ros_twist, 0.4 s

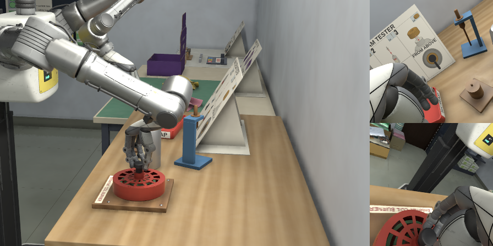R 500 -462 91, 0 0 -100, -77 64 0, 21, tips 15 30 134, 26 68 135, 7 67 135, -11 63 131. L 385 -3 173, 0 0 -100, -100 0 0, 33, tips 15 -26 134, 25 -75 135, 6 -75 135, -11 -76 132. Base. Camera 657 -1695 577, -3 96 -29, 100 4 3

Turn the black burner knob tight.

right_twist: {linear: {x: 0.000, y: 0.000, z: 0.000}, angular: {x: -0.02, y: 0.01, z: -2.02}}
right_gripper: {position: 0.006}
right_thumb: {thumb_x: 0.000, thumb_y: 0.003, thumb_z: 0.000}
right_index: {index_x: 0.000, index_y: 0.000, index_z: 0.000}
right_middle: {middle_x: 0.000, middle_y: 0.000, middle_z: 0.000}
right_ring: {ring_x: 0.000, ring_y: 0.000, ring_z: 0.000}
left_twist: {linear: {x: -0.001, y: 0.000, z: 0.000}, angular: {x: 0.00, y: 0.00, z: 0.00}}
left_gripper: {position: 0.033}
left_thumb: {thumb_x: 0.000, thumb_y: 0.000, thumb_z: 0.000}
left_index: {index_x: 0.000, index_y: 0.000, index_z: 0.000}
left_middle: {middle_x: 0.000, middle_y: 0.000, middle_z: 0.000}
left_ring: {ring_x: 0.000, ring_y: 0.000, ring_z: 0.000}
cmd_vel: {linear: {x: 0.000, y: 0.000}, angular: {z: 0.000}}
